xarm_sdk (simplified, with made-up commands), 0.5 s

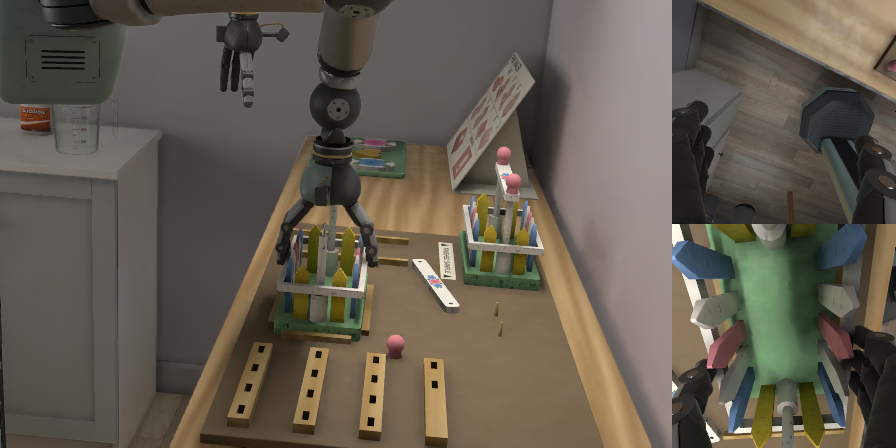R 434 -159 96, 0 -1 -100, -93 36 -1, 119, tips 0 -71 145, 23 65 147, 0 66 147, -23 66 146. L 407 426 228, 0 0 -100, 0 -100 0, 126, tips 0 76 145, 23 -74 147, 0 -74 147, -23 -74 147. Base. Camera 21 -1534 631, 28 91 -32, 96 -27 7
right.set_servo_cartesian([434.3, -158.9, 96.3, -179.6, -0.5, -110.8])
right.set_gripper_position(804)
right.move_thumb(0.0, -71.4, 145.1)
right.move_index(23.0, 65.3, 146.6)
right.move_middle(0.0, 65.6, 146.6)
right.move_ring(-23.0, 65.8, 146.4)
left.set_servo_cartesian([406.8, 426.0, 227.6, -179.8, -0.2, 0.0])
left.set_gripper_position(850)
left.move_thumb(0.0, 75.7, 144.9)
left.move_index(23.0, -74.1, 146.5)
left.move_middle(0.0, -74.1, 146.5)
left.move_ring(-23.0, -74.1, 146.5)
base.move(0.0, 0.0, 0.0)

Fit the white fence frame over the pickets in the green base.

right.set_servo_cartesian([434.0, -159.6, 91.6, -179.3, -0.9, -110.9])
right.set_gripper_position(714)
right.move_thumb(0.0, -70.5, 145.0)
right.move_index(23.0, 65.2, 147.6)
right.move_middle(0.0, 65.4, 147.6)
right.move_ring(-23.0, 65.7, 147.4)
left.set_servo_cartesian([406.9, 425.8, 227.8, -179.7, -0.2, 0.0])
